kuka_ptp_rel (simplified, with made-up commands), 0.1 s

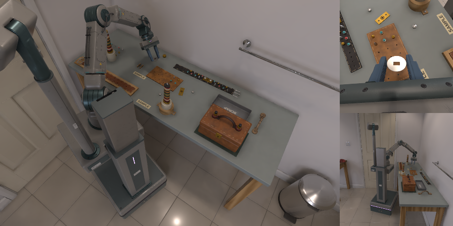R joints 37 47 -32 88 -11 70 -54, 227 -480 152, -62 3 -78, 7 100 -1, 38. Torso joints 527. Base. Camera -650 170 1118, 42 -38 -82, -64 -77 3

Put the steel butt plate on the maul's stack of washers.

PTP_REL {A1 0.56, A2 -1.79, A3 -1.11, A4 2.16, A5 0.72, A6 0.78, A7 1.37}
GRIP(28.5)
